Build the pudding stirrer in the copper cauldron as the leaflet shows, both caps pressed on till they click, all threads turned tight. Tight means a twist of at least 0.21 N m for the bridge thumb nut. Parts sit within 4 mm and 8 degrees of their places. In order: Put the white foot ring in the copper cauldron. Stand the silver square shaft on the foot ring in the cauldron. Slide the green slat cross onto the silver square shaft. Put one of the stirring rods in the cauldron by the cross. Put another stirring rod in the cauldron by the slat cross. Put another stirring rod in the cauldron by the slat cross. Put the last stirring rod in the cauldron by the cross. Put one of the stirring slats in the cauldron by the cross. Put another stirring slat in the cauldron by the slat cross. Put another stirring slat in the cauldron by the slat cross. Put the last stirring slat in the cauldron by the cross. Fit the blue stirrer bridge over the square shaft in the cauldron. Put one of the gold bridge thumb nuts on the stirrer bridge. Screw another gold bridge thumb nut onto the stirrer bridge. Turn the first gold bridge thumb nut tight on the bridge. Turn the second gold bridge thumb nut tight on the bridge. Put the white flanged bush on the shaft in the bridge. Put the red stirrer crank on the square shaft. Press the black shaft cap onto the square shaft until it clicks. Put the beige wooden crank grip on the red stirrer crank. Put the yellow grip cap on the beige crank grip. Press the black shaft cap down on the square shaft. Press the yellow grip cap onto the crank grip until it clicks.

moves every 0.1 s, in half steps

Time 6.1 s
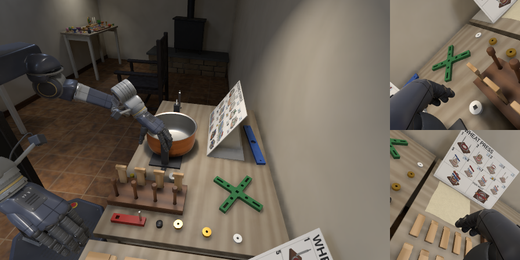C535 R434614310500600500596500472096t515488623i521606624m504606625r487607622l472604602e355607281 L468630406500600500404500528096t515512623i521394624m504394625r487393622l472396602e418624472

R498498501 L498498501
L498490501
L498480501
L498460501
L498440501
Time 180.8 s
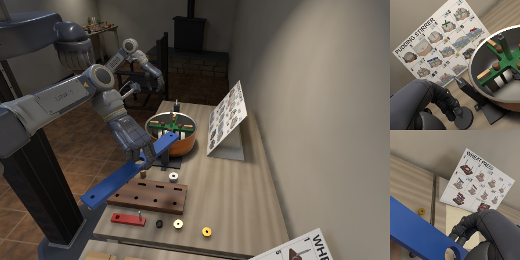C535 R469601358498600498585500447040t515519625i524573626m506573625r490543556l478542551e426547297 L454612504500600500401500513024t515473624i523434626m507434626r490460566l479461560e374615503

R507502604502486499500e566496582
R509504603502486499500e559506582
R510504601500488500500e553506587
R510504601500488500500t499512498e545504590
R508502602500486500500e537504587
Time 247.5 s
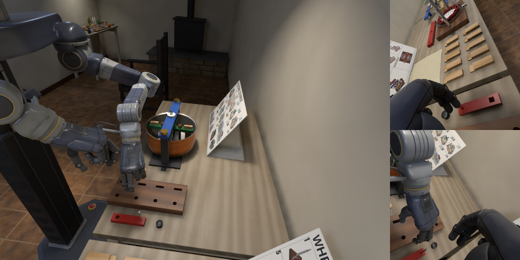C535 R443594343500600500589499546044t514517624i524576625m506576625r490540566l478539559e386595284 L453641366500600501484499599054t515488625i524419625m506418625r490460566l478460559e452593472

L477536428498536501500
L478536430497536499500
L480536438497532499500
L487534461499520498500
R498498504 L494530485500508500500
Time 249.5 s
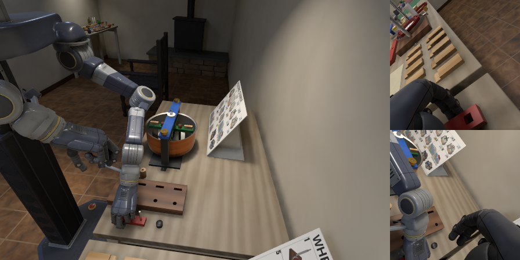C535 R443594343501600500589499546044t514517624i524576625m506576625r490540566l478539559e386595284 L448669350500600500511500599026t515476625i524435626m506434626r490460566l478460559e449602452

Lt500494500i500506500m500505500
Lt500496499i500502499m500501499
Lt500490497i499504498m500503498r500500499l501500499
Lt501484496i499506498m500505498r500500497l501500497
L497498502t501483496i499507498m500507498
L497486502i499508498r500500497
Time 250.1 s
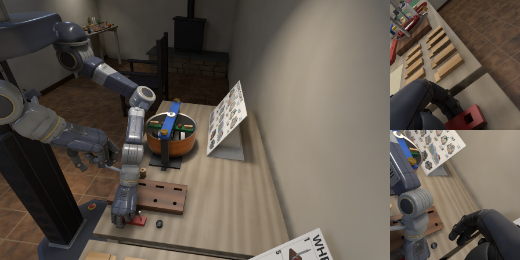C535 R443594343500600500589499546044t514517624i524576625m506576625r490540566l478539559e386595284 L448669350500600501511499599023t515474625i524436626m507435626r490460563l479460557e449602452

L498470501m499507497r500500497l500500498
L501444502l500500498
L499428503r500500497l500499498
L499436503e516472504
L497458502r500499497l500499498e513478502
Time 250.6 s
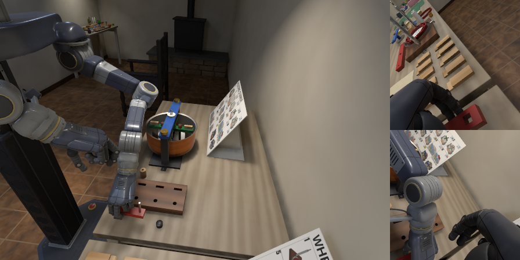C535 R443594343501600500589499546044t514517624i524576625m506576625r490540566l478539559e386595284 L448655350500600500511500599023t515474625i524436626m506436625r490460560l479459554e452597453

L498480501e505488501
L498492501
Lr500499498l500499498
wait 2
Lr500498499
L499500503
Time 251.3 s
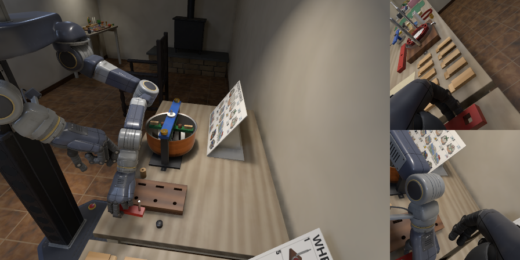C535 R443594343500600500589499546044t514517624i524576625m506576625r490540566l478539559e386595284 L448653350499600500511500599023t515474625i524436626m506436625r490458556l478458551e453596453

L500500504
hold
hold
hold
B500503498
B500510493
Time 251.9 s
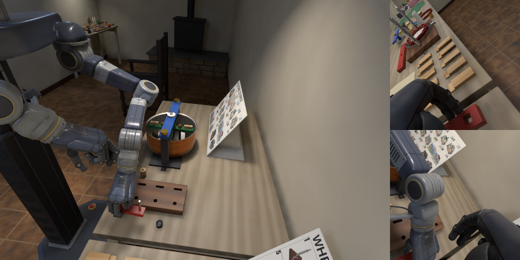C535 R443594343500600501589499546044t514517624i524576625m506576625r490540566l478539559e386595284 L448653351499600500511500599023t515474625i524436626m506436625r490457556l478458551e453596454

B501521485
R498498508498500501500 B502533476
B503543469
B504551464
B505557460
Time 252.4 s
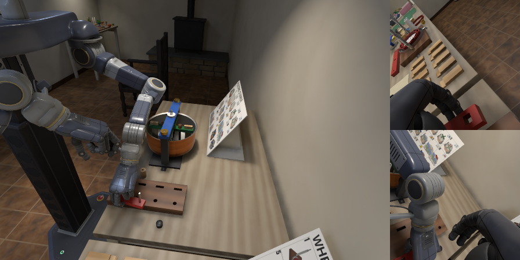C535 R441594355500600500593500537044t514517624i524576625m506576625r490540566l478539559e379594301 L447653362500600500520500598023t515474625i524436626m506436625r490457556l478458551e462596464

B506561456
B506564454
B506564453
B505563454
B505559457
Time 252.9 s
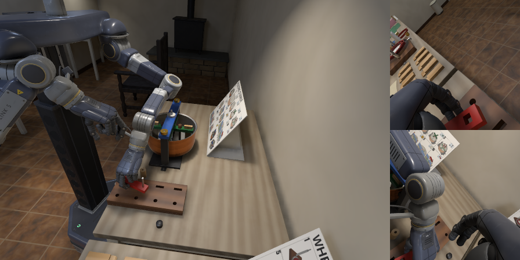C535 R440594373500600500598500522044t514517624i524576625m506576625r490540566l478539559e369595334 L447653379500600500536500593023t515474625i524436626m506436625r490457556l478458551e479596479

B504554461
B504547466
B503539472
B502529479
B501518487
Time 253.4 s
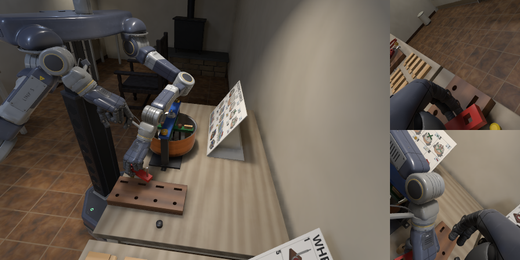C535 R442594390500600500600500508044t514517624i524576625m506576625r490540566l478539559e366595357 L450653395499600500548500588023t515474625i524436626m506436625r490457556l478458551e493596487

hold
hold
R495500496
hold
hold
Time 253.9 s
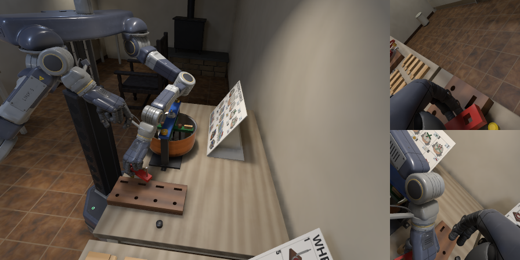C535 R441595389500600500600500507044t514517624i524576625m506576625r490540566l478539559e366595358 L449653394500600501549500587023t515474625i524436626m506436625r490457556l478458551e494596488

hold
hold
hold
hold
hold
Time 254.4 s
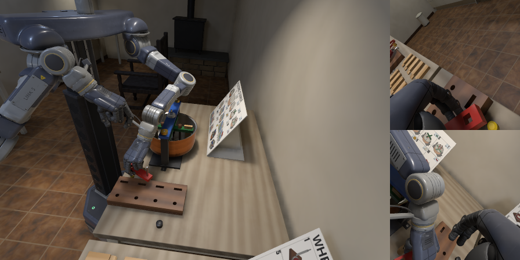C535 R442594390500600500600500507044t514517624i524576625m506576625r490540566l478539559e366595358 L449653395500600501549500587023t515474625i524436626m506436625r490457556l478458551e494596488

R507510496 L503486510500506500500
R515524487 L508472521499512498500
R530544471 L515452533499520498500
R541560458 L520434542499528498500
R544570452 L523426547500534500500
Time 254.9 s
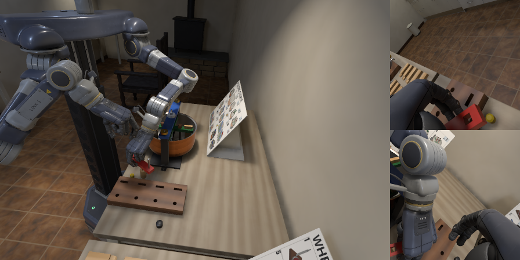C535 R448604383500600501600500507044t515517624i524576625m506576625r490540566l478539559e365602363 L453644401501600500561500579023t515474625i524436626m506436625r490457556l478458551e498592493

R546574448e498532524 L523424552500536500500e524464525
R546574448e504524519 L523422552499536498500
R547572450e509522516 L523422552499536498500
R547574450e516518512 L524424553499536498500
R549574449 L526428557500536500500
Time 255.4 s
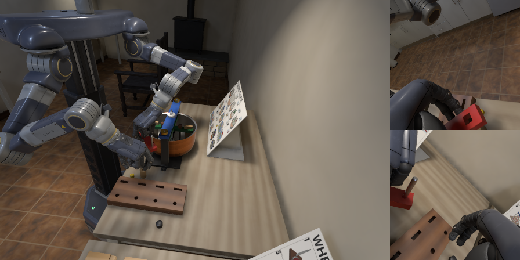C535 R461625369499600501600501508044t515517624i524576625m506576625r490540566l478539559e367609368 L460623414502600498584499554023t515474625i524436626m506436625r490457556l478458551e504583500

R549572449 L528438565500536500500
R549572449 L531450570499536498500
R548574447 L534462575499536498500e509484539
R546572448 L539472579502536499500e507486544
R545570451 L539478584502536499500e505490548
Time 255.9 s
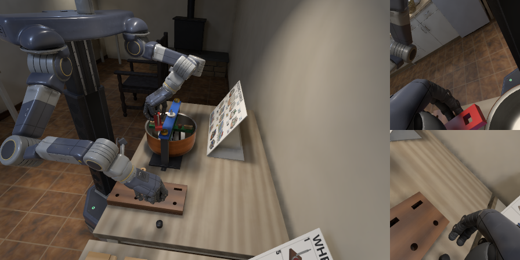C535 R474646354499600501600501508044t515517624i524576625m506576625r490540566l478539559e376611368 L469611433502600497597499523023t515474625i524436626m506436625r490457556l478458551e506579510

R543566454 L539482584500536500500e502494547
R527552471 L541484583499534498500e501490546
R512536489 L537486576499532498500e504468546
R502516499 L523496556500522500500e503464537
R498502501499502498500 L511504531500512500500e501478522
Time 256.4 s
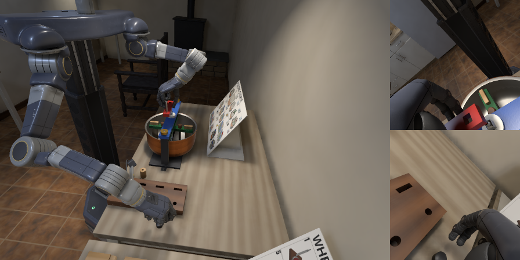C535 R480659347500600500600500508044t515517624i524576625m506576625r490540566l478539559e382611368 L479608452502600495600498495023t515474625i524436626m506436625r490457556l478458551e507573523

L503506512e501488506
L500502504503502501500e501496495
hold
L498498501500500500500
R499498503
